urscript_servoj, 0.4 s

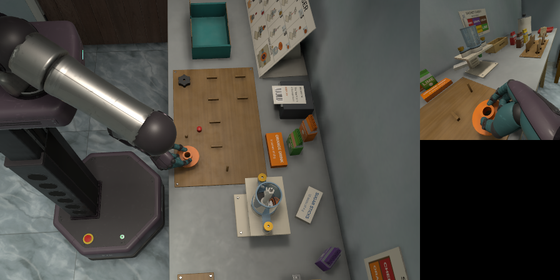R joints 31 108 13 108 -2 -96 47, 405 -54 49, 73 24 -64, 33 -95 1, 13, tips 15 27 124, 15 66 125, 6 44 67, -10 40 60, -21 40 54. Torso joints 944. Base. Camera 437 -541 1163, 4 43 -90, 100 -6 1
servoj([0.5359, 1.8929, 0.2270, 1.8864, -0.0263, -1.6679, 0.8275])
rq_move(221)
set_thumb([0.015, 0.027, 0.124])
set_index([0.015, 0.066, 0.125])
set_middle([0.006, 0.044, 0.067])
set_ring([-0.010, 0.040, 0.060])
set_little([-0.021, 0.040, 0.054])
set_torso([0.944])
set_base([0.000, 0.000, 0.0000])

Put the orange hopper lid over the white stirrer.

servoj([0.5362, 1.8848, 0.2294, 1.8996, -0.0255, -1.6736, 0.8258])
rq_move(255)
set_thumb([0.016, 0.042, 0.120])
set_index([0.017, 0.052, 0.121])
set_middle([0.006, 0.045, 0.063])
set_ring([-0.011, 0.042, 0.056])
set_little([-0.021, 0.041, 0.052])
set_base([0.000, 0.000, 0.0004])
